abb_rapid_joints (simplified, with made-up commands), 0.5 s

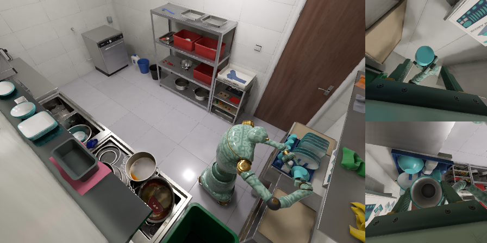R joints 107 50 -93 91 -69 67 98, 574 -139 1027, 11 74 -67, -98 -1 -18, 72. L joints 42 20 -32 108 94 -42 -96, 546 -22 1024, 38 -92 6, 33 20 92, 78. Torso joints 254. Base. Camera -202 -1011 2499, -19 62 -76, 95 30 1
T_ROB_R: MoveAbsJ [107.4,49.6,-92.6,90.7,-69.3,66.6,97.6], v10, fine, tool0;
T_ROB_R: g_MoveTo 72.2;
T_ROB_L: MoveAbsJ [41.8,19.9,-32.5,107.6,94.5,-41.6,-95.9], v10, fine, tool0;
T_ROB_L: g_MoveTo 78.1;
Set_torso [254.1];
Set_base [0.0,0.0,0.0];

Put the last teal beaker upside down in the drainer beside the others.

T_ROB_R: MoveAbsJ [107.5,49.6,-92.6,90.8,-69.3,66.6,97.6], v10, fine, tool0;
T_ROB_R: g_MoveTo 62.2;
T_ROB_L: MoveAbsJ [45.7,10.6,-35.6,98.3,89.5,-40.6,-97.6], v150, fine, tool0;
